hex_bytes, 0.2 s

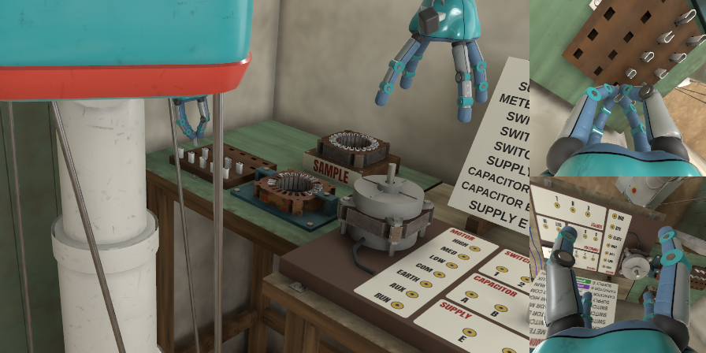R 231 212 781, 0 100 0, -28 0 96, 126, tips 0 -73 123, 72 0 123, 0 72 123, -72 0 123. L -127 468 1305, 18 98 -12, 71 -21 -68, 10, tips 0 12 123, 8 0 123, 0 -12 123, -10 0 123. Base. Camera 534, 2 40 92, 100 -6 0

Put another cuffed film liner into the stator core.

80080080080080080000080080080080080080080080080080080080082C8D77698257EC932FFF800800800800800800800800800800800800800800800
